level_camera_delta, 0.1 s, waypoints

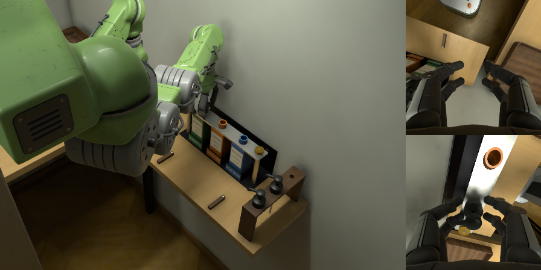R 45 930 1055, 1 100 0, -44 1 -90, 38, tips 18 -27 147, 18 27 147, -18 27 146, -18 -27 146. L -171 861 1075, 0 100 0, -88 0 48, 36, tips 19 26 146, 18 -25 147, -18 -25 147, -18 25 146. Base. Camera 1089, 3 71 71, 100 -5 0

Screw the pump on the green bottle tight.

R500499500500500500491t500505500i500495500m500495500r500505500 L500500499500500500501t500501500i500499501m500501500r500499500 B500500500
